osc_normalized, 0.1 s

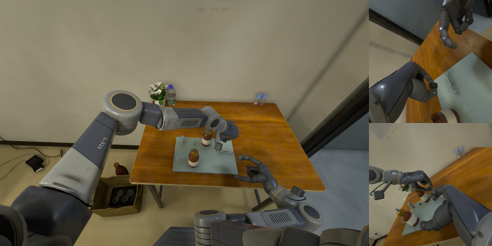R 387 -216 128, 34 90 -26, 93 -36 0, 70, tips 15 4 125, 24 89 125, 6 89 125, -10 41 66, -21 39 60. L 544 -188 106, 28 2 -96, -8 100 0, 7, tips 16 -30 125, 16 -60 126, 7 -44 67, -10 -41 60, -22 -40 54. Base. Camera 113 2 691, 67 2 -74, 3 -100 0

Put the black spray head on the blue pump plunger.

[0.000, 0.000, 0.000, 0.000, 0.000, 0.000, -0.46, 0.000, 0.000, 0.000, 0.000, 0.000, 0.000, 0.000, 0.000, 0.000, 0.000, 0.000, 0.000, 0.000, 0.000, 0.000, -0.033, 0.063, 0.111, -0.001, 0.004, 0.049, 1.00, 0.000, 0.000, 0.000, 0.000, 0.000, 0.000, 0.000, 0.000, 0.000, 0.000, 0.000, 0.000, 0.000, 0.000, 0.000, 0.000, 0.000, 0.000]
